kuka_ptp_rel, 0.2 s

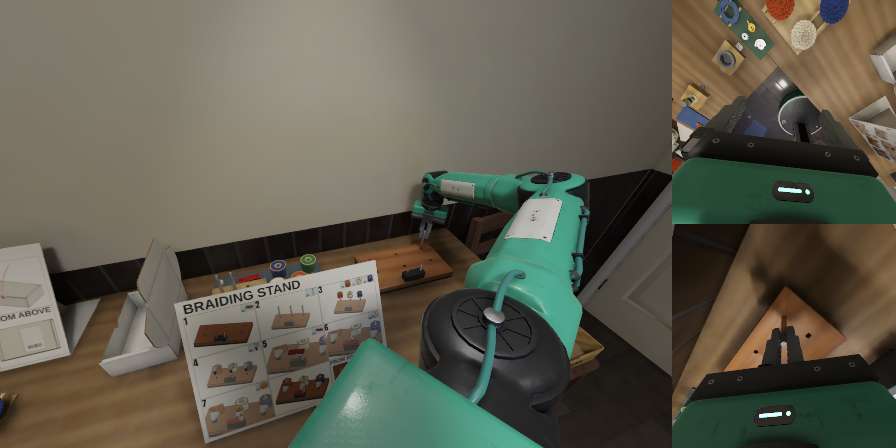R joints 82 98 -105 63 -78 70 -139, 306 -875 99, 0 0 -100, -98 -21 0, 9. L joints 112 51 -100 89 104 -98 38, 624 336 376, 0 0 -100, 0 -100 0, 110. Torso joints 733. Base. Head -53 35. Camera 107 -73 681, 49 -65 -58, -80 -60 0

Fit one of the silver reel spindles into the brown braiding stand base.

R: PTP_REL {A1 -0.34, A2 -0.40, A3 -0.63, A4 -0.49, A5 0.85, A6 -0.68, A7 -0.42}
R: GRIP(0.0)
